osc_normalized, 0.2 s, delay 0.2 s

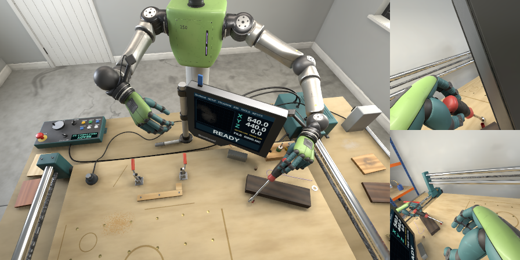R 652 2 387, -29 69 -66, 91 42 4, 41, tips 15 19 125, 21 75 125, 4 74 126, -12 75 122, -27 76 110. L 682 418 227, 49 -48 -73, -77 15 -62, 23, tips 15 -26 124, 24 -64 125, 6 -65 125, -10 -43 56, -22 -42 51. Camera 1066 165 884, -60 -10 -79, -16 99 -1

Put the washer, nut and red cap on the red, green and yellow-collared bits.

[0.000, 0.000, 0.000, 0.000, 0.000, 0.000, 0.11, 0.000, -0.013, 0.000, 0.000, 0.012, 0.000, 0.000, 0.009, 0.001, 0.000, 0.012, 0.000, 0.000, 0.011, 0.000, 0.000, 0.001, 0.013, 0.000, 0.000, 0.000, 0.82, 0.000, 0.000, 0.000, 0.000, 0.000, 0.000, 0.000, 0.000, 0.000, 0.000, 0.000, 0.000, 0.000, 0.000, 0.000]
